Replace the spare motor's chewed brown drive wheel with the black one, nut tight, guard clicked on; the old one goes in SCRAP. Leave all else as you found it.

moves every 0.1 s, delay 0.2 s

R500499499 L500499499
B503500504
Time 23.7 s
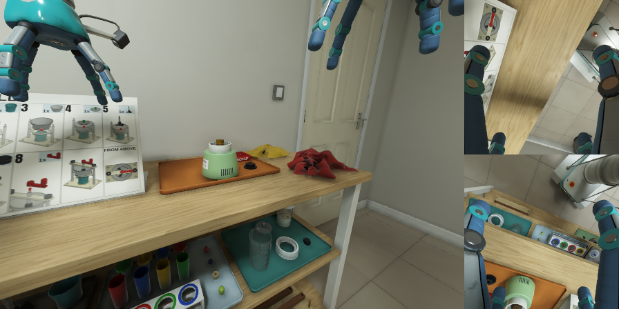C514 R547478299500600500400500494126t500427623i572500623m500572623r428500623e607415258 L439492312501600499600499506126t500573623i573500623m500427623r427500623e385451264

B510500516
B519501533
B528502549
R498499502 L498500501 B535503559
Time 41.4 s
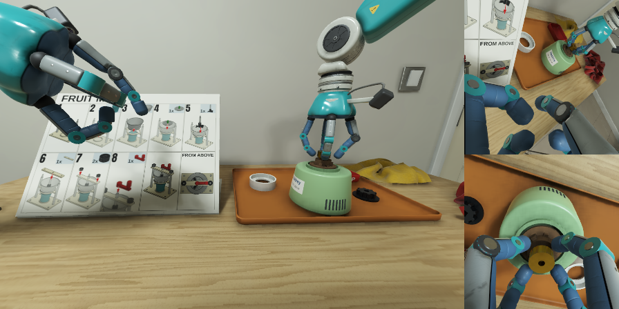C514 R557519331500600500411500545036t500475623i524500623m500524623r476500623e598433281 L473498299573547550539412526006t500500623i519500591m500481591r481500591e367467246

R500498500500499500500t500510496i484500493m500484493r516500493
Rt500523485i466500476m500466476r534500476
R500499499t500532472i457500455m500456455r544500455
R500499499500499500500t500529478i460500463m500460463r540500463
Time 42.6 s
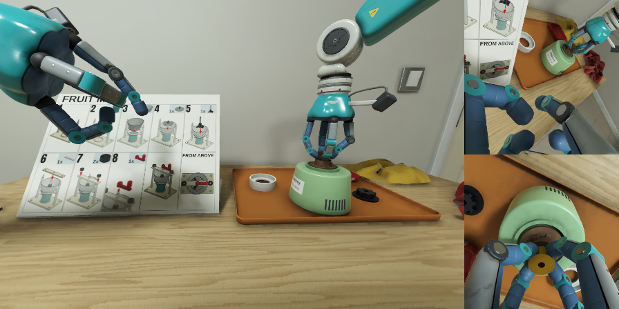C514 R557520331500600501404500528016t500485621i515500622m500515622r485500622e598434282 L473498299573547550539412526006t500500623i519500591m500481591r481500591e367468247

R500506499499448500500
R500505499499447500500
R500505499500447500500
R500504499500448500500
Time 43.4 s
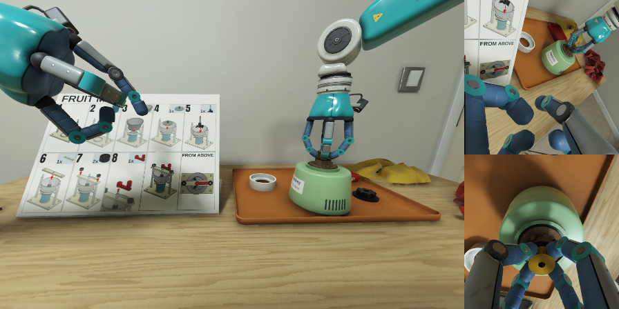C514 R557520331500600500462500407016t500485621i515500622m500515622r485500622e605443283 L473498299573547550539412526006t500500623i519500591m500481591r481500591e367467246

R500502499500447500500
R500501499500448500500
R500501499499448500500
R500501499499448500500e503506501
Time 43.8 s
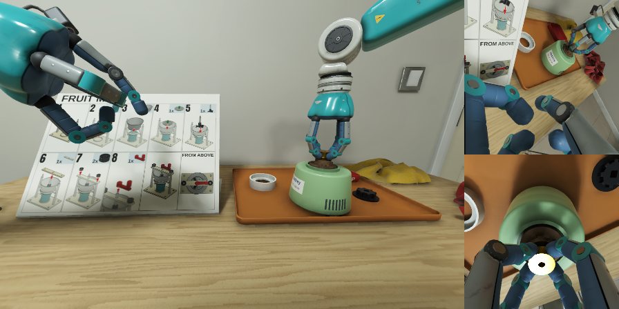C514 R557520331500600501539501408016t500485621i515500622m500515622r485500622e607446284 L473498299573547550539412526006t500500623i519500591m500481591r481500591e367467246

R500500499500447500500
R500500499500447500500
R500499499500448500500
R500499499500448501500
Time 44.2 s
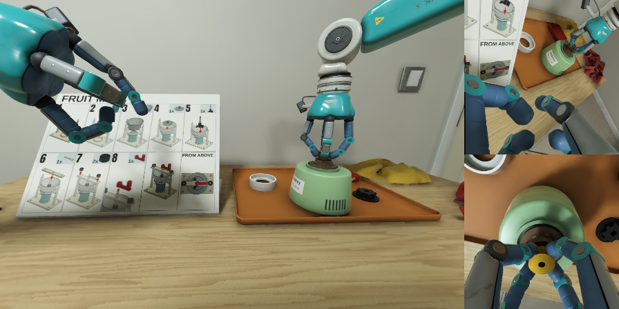C514 R557520331500600500592500462016t500485621i515500622m500515622r485500622e609449284 L473498299573547550539412526006t500500623i519500591m500481591r481500591e367467246

R500498499500448501500t500531474i458500456m500457455r543500456e503505500
R500498499500448500500t500527480i461500465m500461465r539500465
R500497499500448500500t500524483i464500470m500464470r536500470
R500497499500448500500
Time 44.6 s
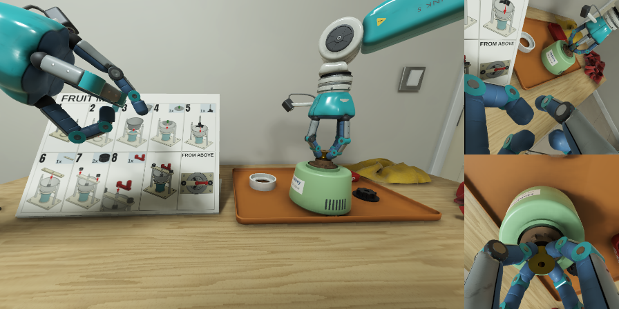C514 R557519331500600500589500546017t500485621i515500622m500515622r485500622e610452284 L473497299573547549539412526006t500500623i519500591m500481591r481500591e367467246

R500497499500449500500e502503500
R500497499500448500500
R500497499500448500500
R500497499500448500500
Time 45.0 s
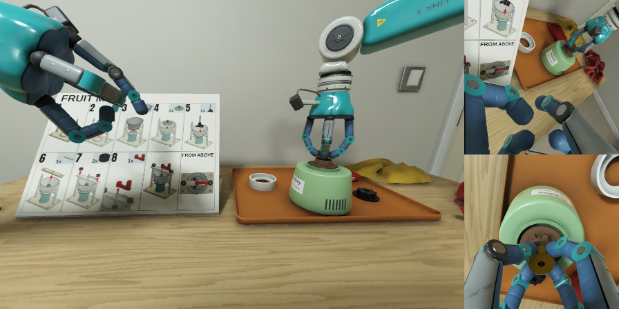C514 R557519331500600500540500592017t500485621i515500622m500515622r485500622e611454285 L473498299573547550539412526006t500500623i519500591m500481591r481500591e367467246

R500497499500449501500
R500497499500452501500e501502500
R500497499500470500500
R500497499500489500500
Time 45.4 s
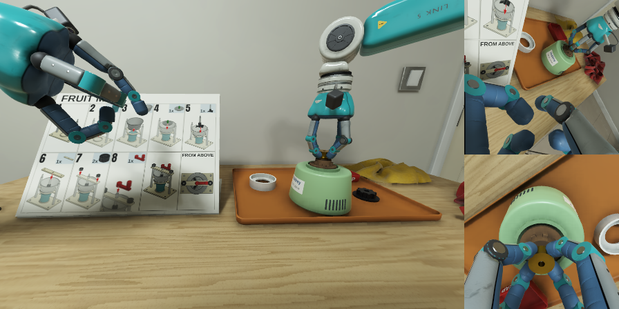C514 R557519331500600500465500594017t500485621i515500622m500515622r485500622e612457285 L473498299573547550539412526006t500500623i519500591m500481591r481500591e367467246

hold
hold
hold
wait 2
R500496499
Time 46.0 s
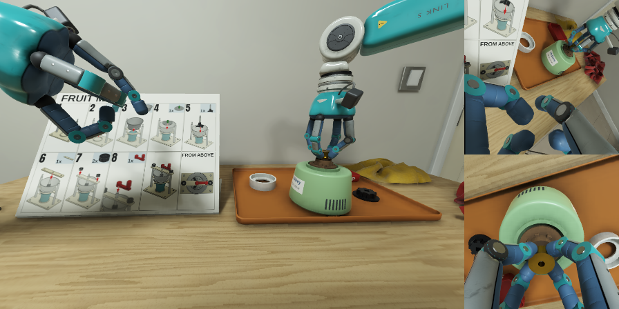C514 R557519331500600500448500586017t500485621i515500622m500515622r485500622e612457285 L473498299573547550539412526006t500500623i519500591m500481591r481500591e367467246

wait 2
Rt500514493i479500488m500479488r521500488
R500495499500501500500t500501500i499500500m500499500r501500500
R500495499500502500500t500499500i501500500m500501500r499500500
R500496499500507499500t500498499i502500499m500502499r498500499
R500497499500524499500t500497499i503500499m500503499r497500499
R500499499500542500500t500494500i506500500m500506500r494500500
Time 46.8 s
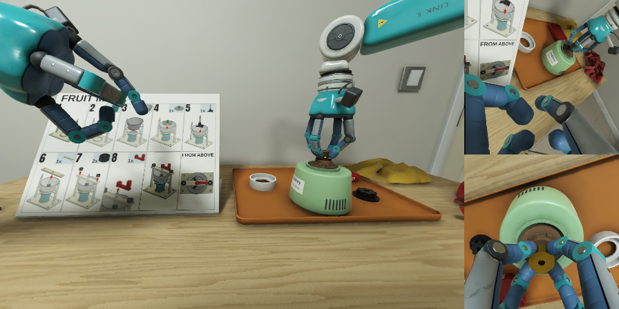C514 R557519331500600500450500586021t500483623i517500623m500517623r483500623e612456285 L473498299573547550539412526006t500500623i519500591m500481591r481500591e367467246

R500499499500551500500t500492501i507500500m500507500r493500500
R501499499500553500500t500495501e498493499
R500499499500553500500t500498501m500503501r497500501
R500499499500553500500
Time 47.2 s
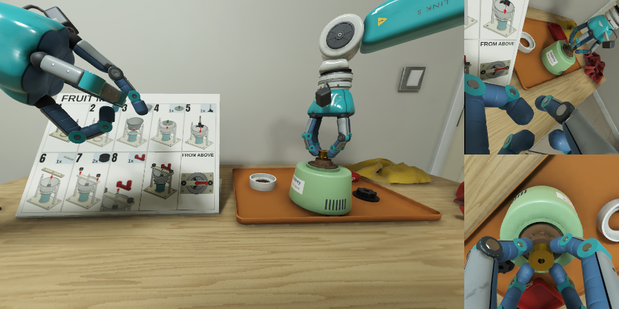C514 R557518331500600500511500599034t500476622i523500623m500523623r477500622e611454285 L473498299573547550539412526006t500500623i519500591m500481591r481500591e367467246

R500499499500553500500i500500501
R500499499500553499500e497493499
R500499499500553499500
R500498499501553500500
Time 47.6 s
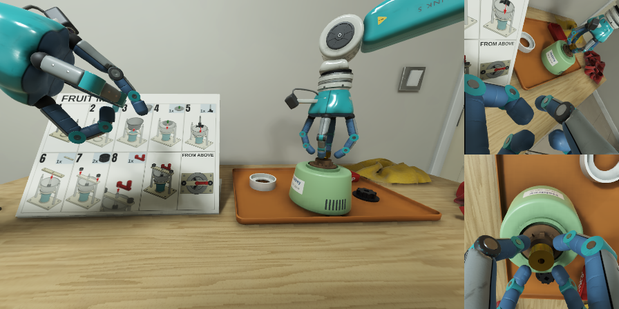C514 R557518331500600500572500569037t500475623i525500623m500525623r475500623e611453284 L473498299573547550539412526006t500500623i519500591m500481591r481500591e367467246

R500498499500553500500
R500498499500553500500e496491499
R500499499500553500500
R500499499500553500500
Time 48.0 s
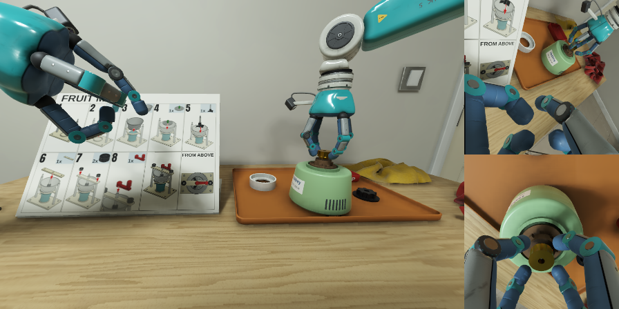C514 R557518331500600500600500496037t500475623i525500624m500525624r475500623e610450284 L473498299573547550539412526006t500500623i519500591m500481591r481500591e367467246

R500499499500553500500
R500498499500553499500e495491498
R500498499500553499500
R500498499500553500500
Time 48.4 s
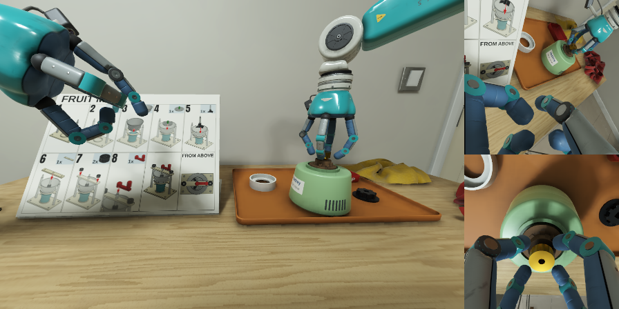C514 R557519331500600500567500426037t500475623i525500624m500525624r475500623e608447284 L473498299573547550539412526006t500500623i519500591m500481591r481500591e367468246

R501499499500553500500
R500499499500553500500e494490498
R500499499500553499500
R500498499500553499500
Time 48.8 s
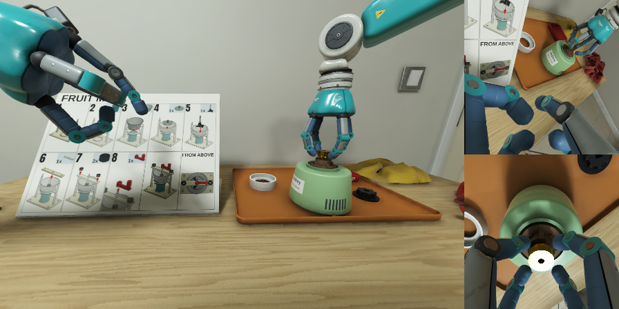C514 R557518331500600500494500400037t500475623i525500624m500525624r475500623e606444283 L473497299573547550539412526006t500500623i519500591m500481591r481500591e367467246

R500498499500553500500
R500498500501553500500
R500499499500553500500
R500499499500553500500e490489498
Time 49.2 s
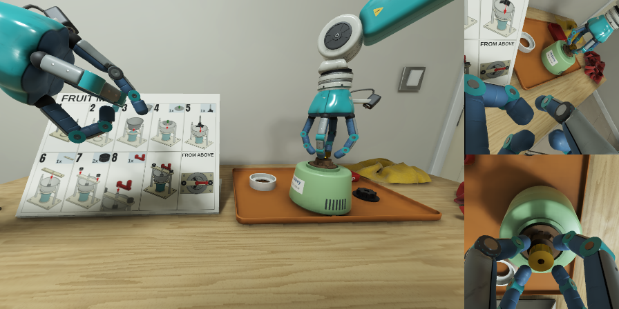C514 R557518331500600500424500435037t500475623i525500624m500525624r475500623e604439282 L473497299573547550539412526006t500500623i519500591m500481591r481500591e367467246

R500499499500553499500
R500498499500549499500
R500498499500531500500
hold
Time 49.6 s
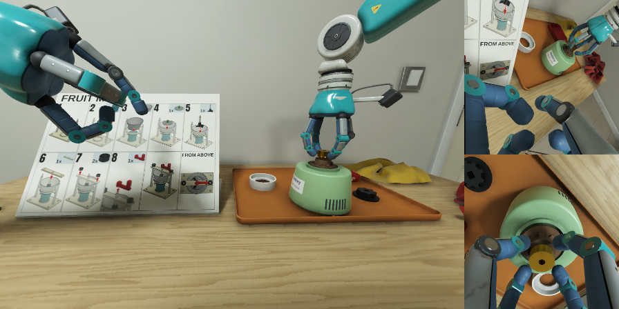C514 R557518331500600500400500509037t500475623i525500624m500525624r475500623e600435281 L473497299573547550539412526006t500500623i519500591m500481591r481500591e367467246

hold
hold
hold
hold
R500500499
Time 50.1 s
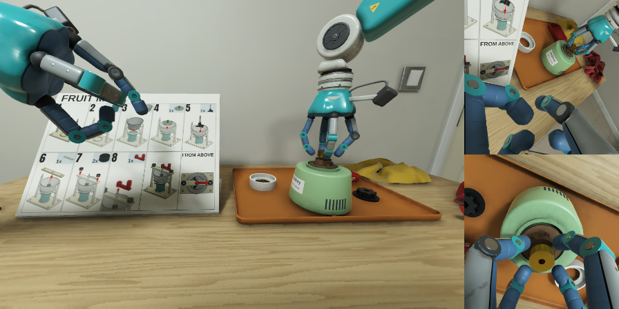C514 R557518331500600500407500536037t500475623i525500624m500525624r475500623e598434281 L473497299573547550539412526006t500500623i519500591m500481591r481500591e367467246

hold
R500500499
hold
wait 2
Rt500508500i491500500m500491500r509500500
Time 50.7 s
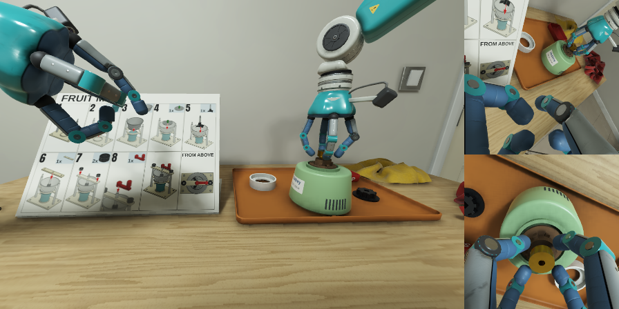C514 R557519331500600500407500536037t500475623i525500624m500525624r475500623e598434281 L473497299573547550539412526006t500500623i519500591m500481591r481500591e367467246

Rt500504499i496500498m500495498r504500498
R500499500500499500500t500510496i485500494m500485494r515500494
R500499500500498500500t500505500i494500500m500494500r506500500
R500499499500495500500t500502501i500500501m500502501r502500501
R501499499500489500500t500501499i495500498m500495498r504500498
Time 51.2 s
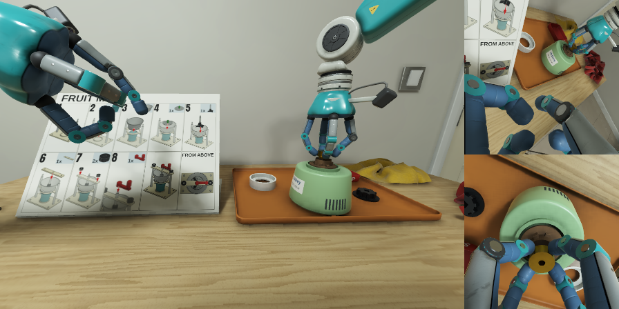C514 R557519331500600500406500535022t500482621i517500621m500517621r483500621e598434281 L473497299573547550539412526006t500500623i519500591m500481591r481500591e367467246

R501500499500473500500t500510493i482500489m500482489r517500489
R500500499500457500500t500515490i476500484m500475484r524500484
R500499499500449501500t500511494i481500489m500481489r518500490
R500498499500448501500
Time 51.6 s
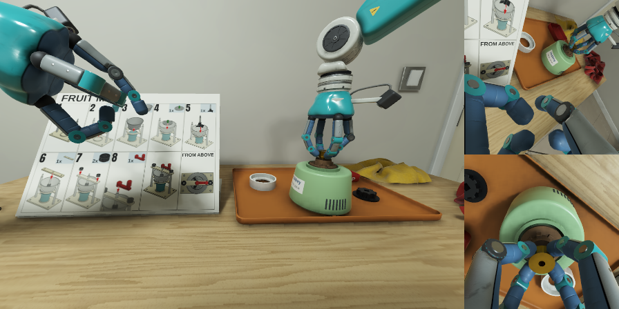C514 R557519331500600500400500496019t500484621i516500621m500516621r484500621e601436282 L473498299573547550539412526006t500500623i519500591m500481591r481500591e367467246

R500498499501448500500r518500490
R500498499501447500500t500511494i481500489m500481489r519500489e505506501
R500498499500447500500i480500488m500480488
R500498499500447500500t500512494r520500488
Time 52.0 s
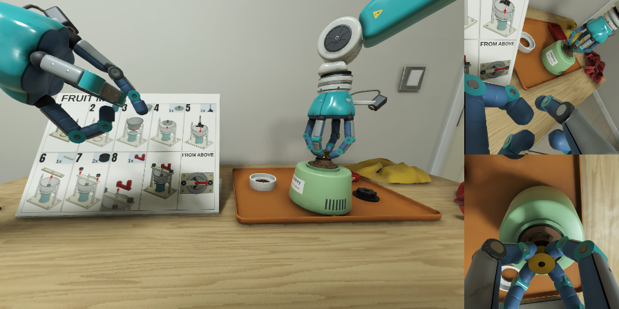C514 R557519331500600500426500433019t500484621i516500621m500516621r484500621e604440282 L473497299573547550539412526006t500500623i519500591m500481591r481500591e367467246

R500498499500447500500i479500488m500479488
R500498499500447500500t500512493i479500487m500478487r521500487
R500498499500448500500t500513493i478500487
R500498499500448501500i478500486m500478486r522500486e504506501
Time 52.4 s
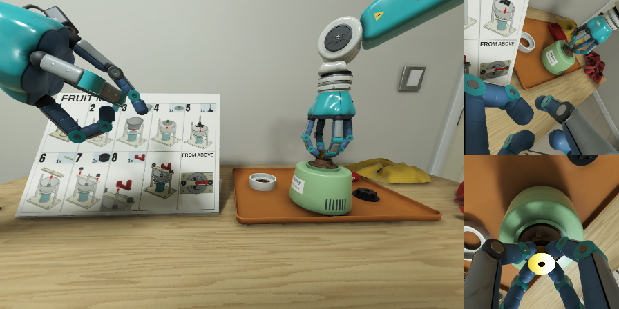C514 R557519331500600500496500400018t500484621i516500621m500516621r484500621e606443283 L473497299573547550539412526006t500500623i519500591m500481591r481500591e367467246

R500498499500447501500i477500486m500477486
R500498499500447500500t500514492i477500485m500477485r523500485
R501498499500447500500i476501484m500476485
R501498499500447500500t500515492r524501485
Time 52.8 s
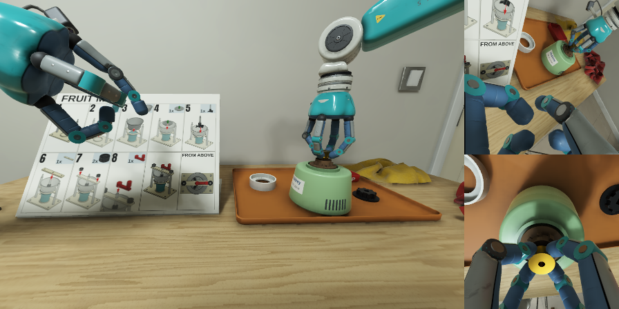C514 R557519331500600500575500434018t500484621i516500621m500516621r484500621e608448284 L473498299573547550539412526006t500500623i519500591m500481591r481500591e367467246

R500498499500448500500t500515491i475501483m500475484r524501484e502503500
R500498499500448500500r525501484
R500498499500447500500
R501498499500447501500
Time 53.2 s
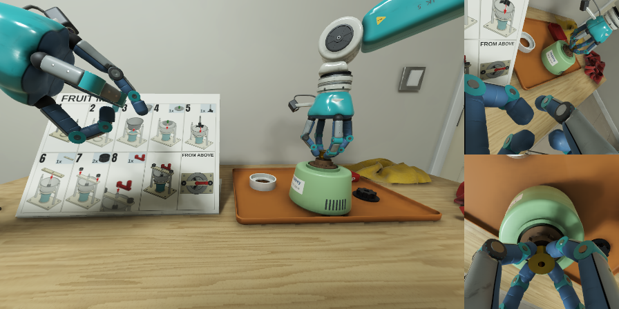C514 R557519331500600500600500497018t500484621i516500621m500516621r484500621e609450284 L473498299573547550539412526006t500500623i519500591m500481591r481500591e367467246

R501498499500447501500
R500498499500447500500
R500498499500447500500e500503501
R500498499500447500500
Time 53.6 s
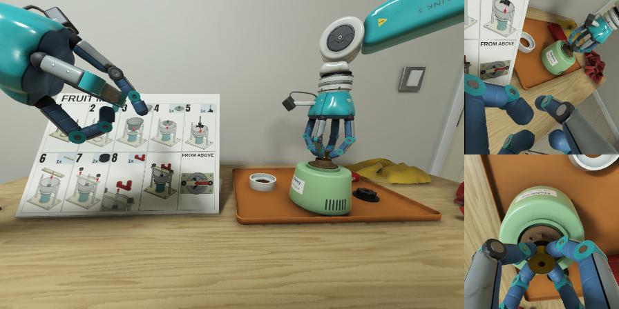C514 R557519331500600500572500569018t500484621i516500621m500516621r484500621e611453284 L473498299573547550539412526006t500500623i519500591m500481591r481500591e367467246

R500498499500448500500
R500498499500448500500
R500498499500447500500
R500497499500450500500e501502500
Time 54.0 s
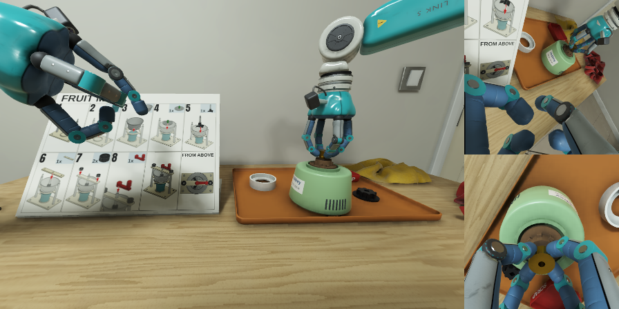C514 R557519331500600500502500600018t500484621i516500621m500516621r484500621e611455285 L473498299573547550539412526006t500500623i519500591m500481591r481500591e367467246

R500498499500469500500
hold
R500498499500498500500
hold
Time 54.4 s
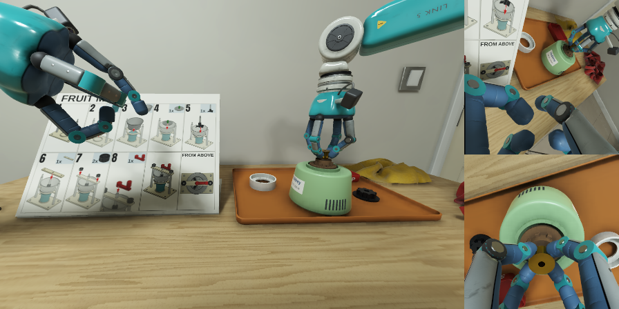C514 R557519331500600500448500585018t500484621i516500621m500516621r484500621e612457285 L473498299573547550539412526006t500500623i519500591m500481591r481500591e367467246

hold
R500497499500501500500t500511494i480501488m500480488r519501488
R500496499t500504498i493500497m500493497r507500497
R500496499501502500500t500499500i501500500m500501500r499500500
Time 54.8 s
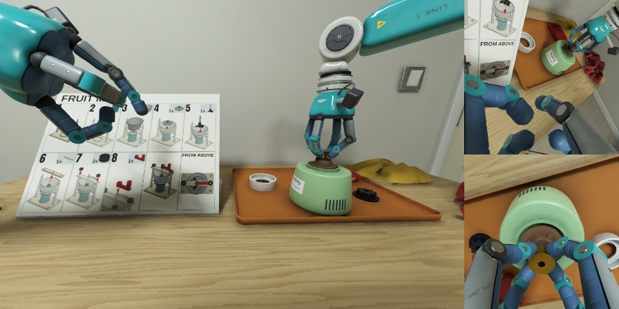C514 R557519331500600500447500585018t500484621i516500621m500516621r484500621e612457285 L473498299573547550539412526006t500500623i519500591m500481591r481500591e367467246

R500496499501507500500t500498500i502500500m500502500r498500500
R500497499500524500500t500497500i503500500m500503500r497500500
R501498499500543500500
R500499499500552500500
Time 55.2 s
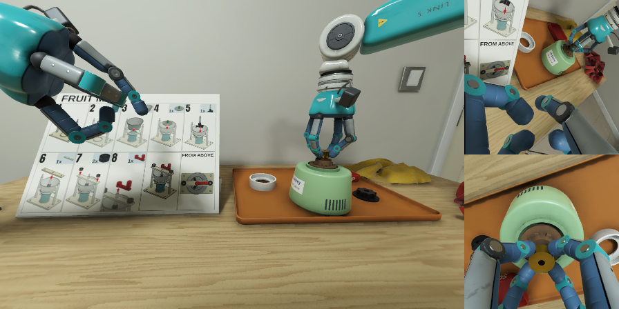C514 R557519331500600500463500593024t500482621i518500622m500519622r481500621e612456285 L473498299573547550539412526006t500500623i519500591m500481591r481500591e367467246

R500499499500553500500e498493499
R500499499500553500500t500499500i502500500m500502500r498500500
R500499499500553500500t500497501i503500501m500503501r497500501
R500499499500553500500t500496501i504500501m500504501r496500501
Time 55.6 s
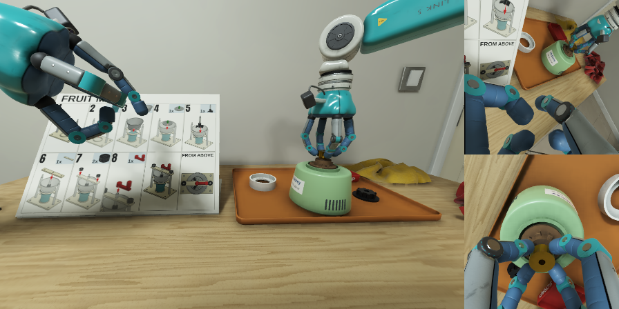C514 R557519331500600500530500595026t500480621i520500622m500520622r480500621e611455285 L473498299573547550539412526006t500500623i519500591m500481591r481500591e367468246

R500498500500553500500t500496501i504500501r496500501e497493499
R500498499500553500500t500497501m500503501r497500501
R500498499500554500500
R501499499500553500500t500499501
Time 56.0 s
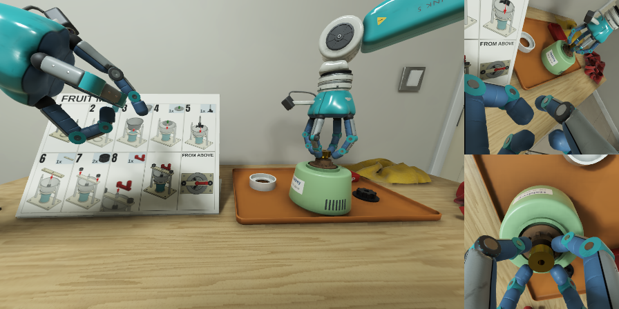C514 R557519331500600500589500545033t500476622i523500623m500523622r477500622e611452284 L473498299573547549539412526006t500500623i519500591m500481591r481500591e367467246

R500499499500553500500e496491499
R500498499500553500500
R500498499500553499500
R500499499500554499500
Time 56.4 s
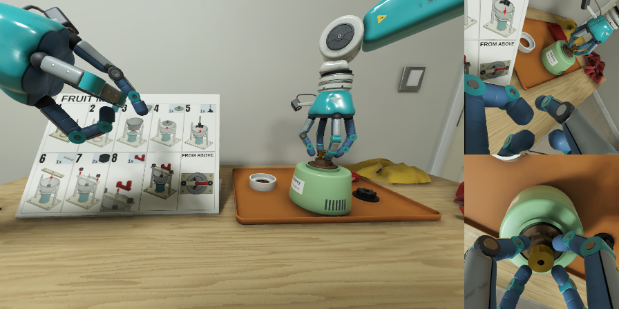C514 R557519331500600500591500458036t500475623i525500623m500525623r475500623e609448284 L473498299573547550539412526006t500500623i519500591m500481591r481500591e367468246

R500499499500554500500
R500498499500553500500e495491498
R500498499500553500500
R500498500500553499500
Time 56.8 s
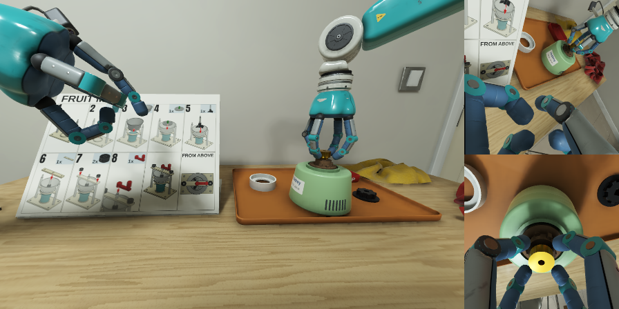C514 R557519331500600500533500406036t500475623i525500623m500525623r475500623e607445283 L473498299573547549539412526006t500500623i519500591m500481591r481500591e367467246

R500499499500553500500
R500499499500553500500e494490498
R500499499500553500500
R500498499500553499500
